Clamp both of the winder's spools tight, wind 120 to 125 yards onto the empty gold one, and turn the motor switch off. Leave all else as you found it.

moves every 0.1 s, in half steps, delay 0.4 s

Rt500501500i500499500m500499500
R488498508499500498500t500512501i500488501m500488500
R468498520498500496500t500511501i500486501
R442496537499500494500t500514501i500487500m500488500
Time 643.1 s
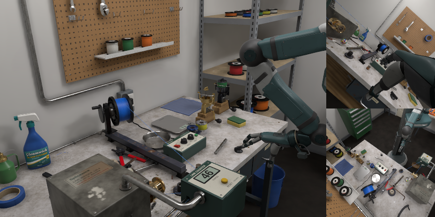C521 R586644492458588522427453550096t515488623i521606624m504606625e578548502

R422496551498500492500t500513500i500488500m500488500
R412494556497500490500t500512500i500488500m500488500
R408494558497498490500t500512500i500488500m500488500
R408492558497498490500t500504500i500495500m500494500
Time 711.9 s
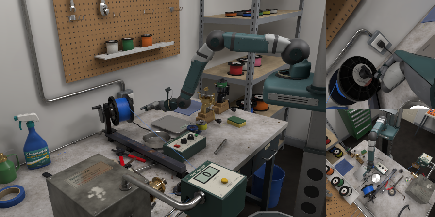C521 R466642614407518468474530592000t521544580i519541622m506544574e560548591

R508450419544468484500
R507454425544468484500
R505458431544468484500
R503460435543468486500
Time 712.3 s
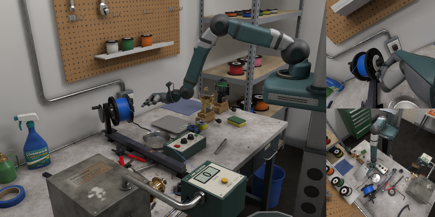C521 R470631597419543460458504591000t521544580i517546624m506544574e563531583

R503464437543468486500
R501470441543468486500
R499472447543466486500
R497476450542466487500
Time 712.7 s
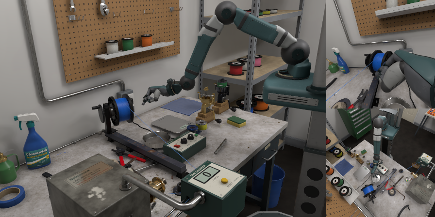C521 R472622582435565461437483576000t521544580i518546624m506544574e567518576

R497482455541466489500
R496486463537470491500
R496490473529476493500
R497494483518486495500
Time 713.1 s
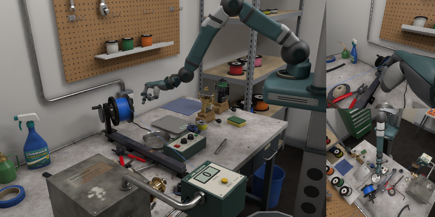C521 R473616571451582471420470551000t521544580i518546624m506544574e572510570

R498498492507494497500
hold
hold
hold
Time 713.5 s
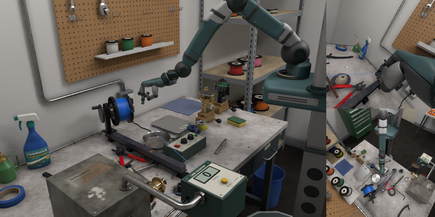C521 R473614564461591486409465524000t521544580i518546624m506544574e574507566

Rt500500502i499504501
Rt499499515i497518504
Rt497483537i497539504
Rt495455541i498549500
Rt495446526i500543496
Rt497461508
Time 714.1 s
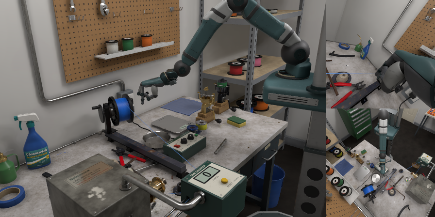C521 R473613563463592488408466520000t521544580i518547624m506544574e574507566

Rt499481498
hold
hold
hold
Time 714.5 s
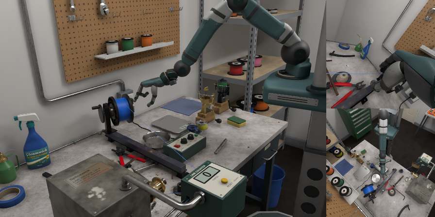C521 R473613563463592487408466521046t516507625i515592627m506544574e574507566

B500500497
B499500489
B498500477
R501500503 B497500464
R502498504 B496500453
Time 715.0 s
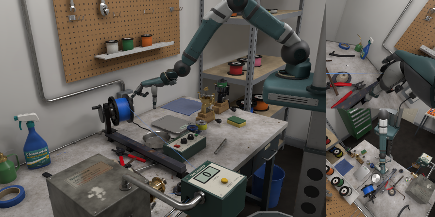C521 R473613563463592487408466521071t515488623i515605624m506544574e574507566

B495500444
B494500436
R499500502 B493500429
R501500503 B493500423
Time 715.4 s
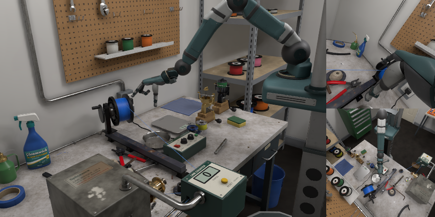C521 R474613573462592490410466526072t515488623i515605624m506544574e575507570

R501500503500500500500 B493500421
B493501420
B493501421
B493501424
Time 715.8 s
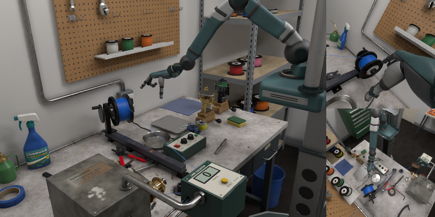C521 R482613604461592497416466542072t515488623i515605624m506544574e581507583

B494500429
B495500436
R500500500 B495500445
B495500454
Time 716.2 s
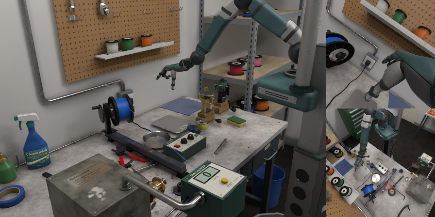C521 R501613641462592506428466561072t515488623i515605624m506544574e592507597

R500500498 B497500464
R500500498 B498500477
B499500490
R498500498 B496500498
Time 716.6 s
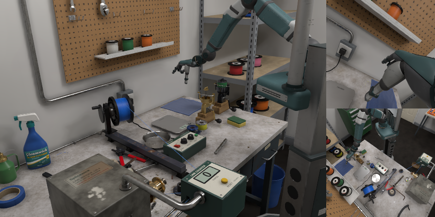C521 R522613667463592513441466573072t515488623i515605624m506544574e603507606

B488500501
B477500502
R503496495 B466500502
B457500502
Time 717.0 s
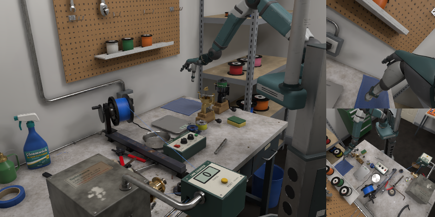C521 R531614676464592516447466577072t515488623i515605624m506544574e607507609

B449500502
B442500502
B437500502
B433500503
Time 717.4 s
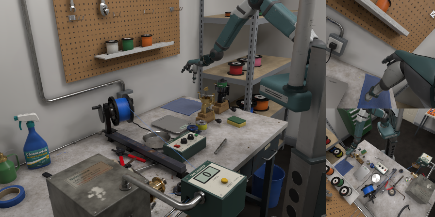C521 R533614668464592516446466577072t515488623i515605624m506544574e610507601

B431500503
B430500504
B431500504
B434500503
